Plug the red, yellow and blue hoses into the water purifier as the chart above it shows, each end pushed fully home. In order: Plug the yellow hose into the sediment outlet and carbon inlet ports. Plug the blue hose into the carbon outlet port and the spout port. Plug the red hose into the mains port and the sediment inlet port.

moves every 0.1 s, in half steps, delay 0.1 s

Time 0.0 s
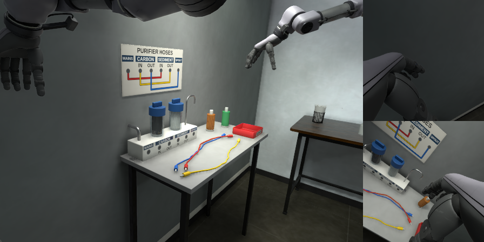C516 R586503500500600500421500562096t515488623i526605624m505606625r484606622l460602603e681430467 L407519379500600500579500438096t515512623i526395624m505394625r484394622l460398603e501469334

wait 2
Lr501511501l500502501
Lr504542494l505524507
Lr505562467l511553495
Lr503548448l512559467
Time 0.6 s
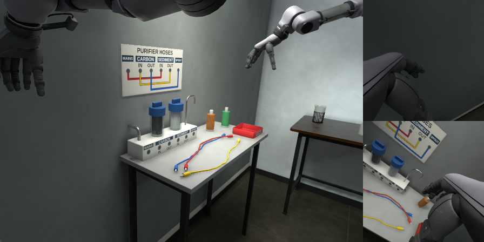C516 R586503500500600500421500562096t515488623i526605624m505606625r484606622l460602603e681430467 L407519379500600500579500438096t515512623i526395624m505394625r488440612l467428609e501469334

Lr501520459l507536454
Lr500503479l501508467
Lr500500492l499498486
Ll500499494
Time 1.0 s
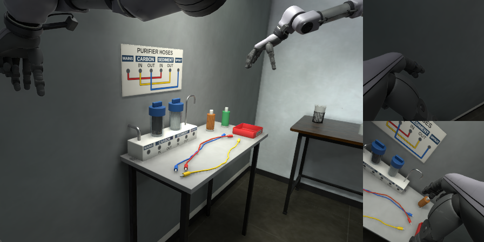C516 R586503500500600500421500562096t515488623i526605624m505606625r484606622l460602603e681430467 L407519379500600500579500438096t515512623i526395624m505394625r489460568l473462563e501469334

hold
Rr501490501l500498501
Rr504458494l505476507
Rr505437467l511447495
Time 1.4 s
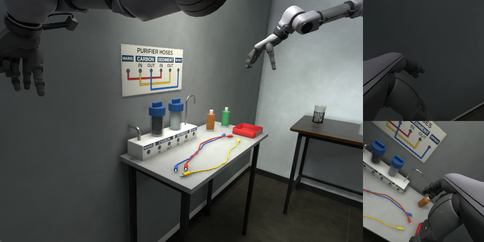C516 R586503500500600500421500562096t515488623i526605624m505606625r486588622l462594607e681430467 L407519379500600500579500438096t515512623i526395624m505394625r489460567l473463560e501469334

Rr503451447l512441467
Rr501480455l507464454
Rl501492467
Rr500501493l499502486
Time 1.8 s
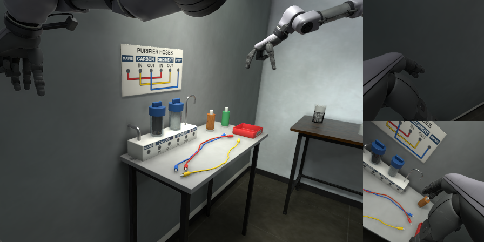C516 R586503500500600500421500562096t515488623i526605624m505606625r489540568l473537565e681430467 L407519379500600500579500438096t515512623i526395624m505394625r489460567l473463560e501469334

Rl500501494
R501500498t500504501i500497501m500496500r500500499 L510502499499502502500t500497501i500503501m500504500
R500502496503496499500t500507501i499493501m500493500 L526506499498506503500t500493501i499507501m500507500
R500504493506494497500t500509501i499490501m500490500 L549512496495510504500t500490501i499510501m500510500
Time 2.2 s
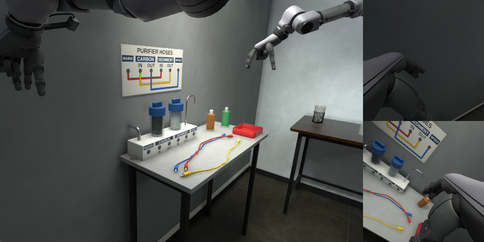C516 R586503500500600501421500561095t515492624i526601626m505602625r489540566l473538560e682431466 L410520379499600499577501437096t515509624i526399626m505398625r489460567l473463560e503471333

R498504487508492498500t500510500i499490500m500490500 L567512493493514508500t500490500i499510500m500510500
R496504484511490497500t500510500i499491500m500489500 L580510489492516509500t500490500i499509500m500511500
R496504484511488497500t500510500i499491500m500489500 L592508489493516508500t500490500i499509500m500511500
R490506478511488497500t500510500i499490500m500489500 L596500482493516508500t500489500i499510500m500511500
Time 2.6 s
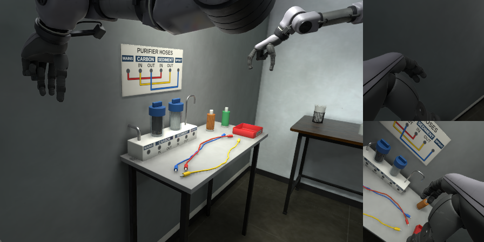C516 R585504497502600508416497555069t515505624i524588626m505588625r489540566l473537560e681443455 L426522377492599494570501428069t515495624i524412626m505412625r489460566l473463560e518477325

R487504479511486497500t500511500i499490500m500490500 L598494483495516509500t500489500i499510500m500510500
R482504475509486496500t500511500i499490500m500490500 L595486479495514509500t500489500i499510500m500510500
R479502476509486496500t500510500i499490500m500490500 L595480479496514507500t500490500i499510500m500510500
R477500475509486496500t500510500i499490500m500489500 L590474476496512507500t500490500i499511500m500511500
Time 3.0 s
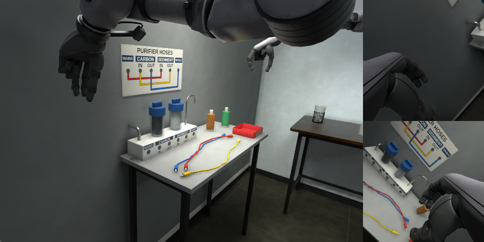C516 R582505493503599516411496546042t515518624i523575626m505575625r489540566l473537560e675457439 L447519373484598491561503421042t515482624i523425626m505425625r489460566l473463560e536480314

R476498474508484498500t500508500m500495500 L587468474499512506500t500492500i499506500m500505500
R474498473508484498500t500503500i500496500m500496500 L587464474499510506500t500497500i500504500m500504500
R471496471508484498500t500503500 L582460471497508505500m500501500
R470494476508484498500t500507499i500495499m500495499r500500499l500500499 L572458472497508505500t500494499i500505499m500505499r500500499l500500499
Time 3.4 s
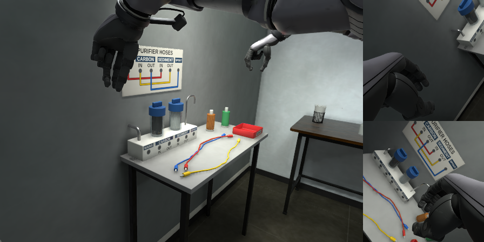C516 R576504487503597523406495534028t515525624i522568626m505568625r489540566l473537560e664468425 L466511367478597491555505417029t515476624i522432626m505432625r489460566l473463560e553477305

R473494479505486499500t500501500i500499500m500499500r500500501l500501500 L560462477500506504500t500499500i500501500m500501500l500499500
R480494483504490500500t500499500r500500501l500500501 L545470482501504503500t500499500i500499500l500500501
R484496488504492500500i500502500l500500501 L529476487499502502500l500500501
R490498494m500501500 L518484492499502502500
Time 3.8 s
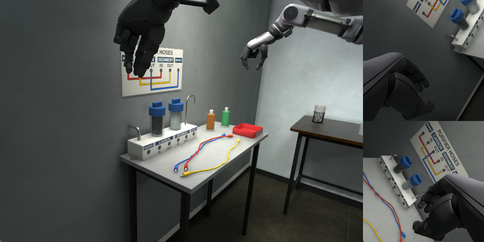C516 R571503483501596527404494526025t515526624i522567626m505567625r489540567l473538560e655473416 L476503363474596491552506415025t515473624i522433626m505433625r489460566l473462560e563474300

R497498498500498500500
L502500501
R500500500
hold
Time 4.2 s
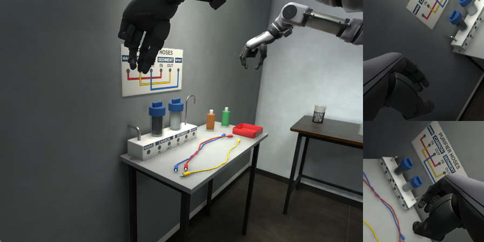C516 R570503483501596527403494525026t515526624i522567625m505567625r489540567l473538560e655473416 L477503363474596491552506415026t515473624i522432626m505433625r489460566l473462560e564473299

B502497500
B506488500
B511476500
B516465500
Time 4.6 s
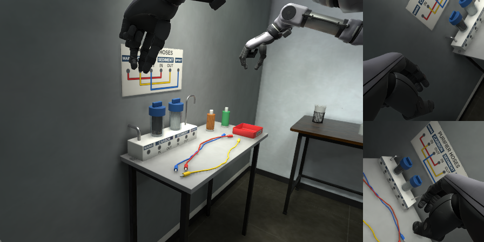C516 R571503488501596527403494525026t515526624i522567625m505567625r489540567l473538560e656473421 L478503368474596491552506415026t515473624i522432626m505433625r489460566l473462560e565473305

B521455500
B524449500
B527444500
B528442500
